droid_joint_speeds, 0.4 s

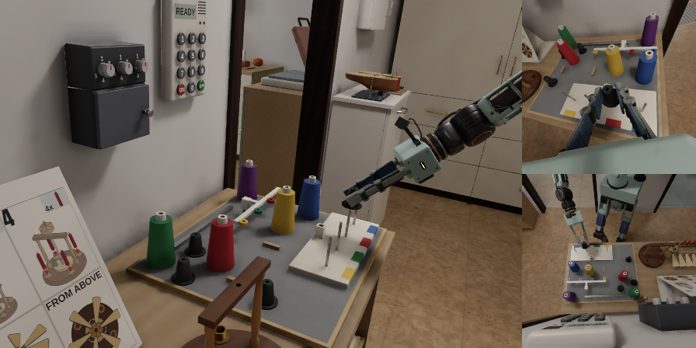R joints -106 -56 -129 123 -132 -14 -133, 519 -41 136, 54 55 -63, 72 -70 0, 29. Torso joints 369. Base. Camera 4 717 499, 69 -63 -35, -65 -76 8

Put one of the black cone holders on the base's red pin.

[-0.01, -0.07, -0.01, -0.02, -0.01, 0.04, -0.04, 0.87, 0.000, 0.000, 0.000, 0.000]
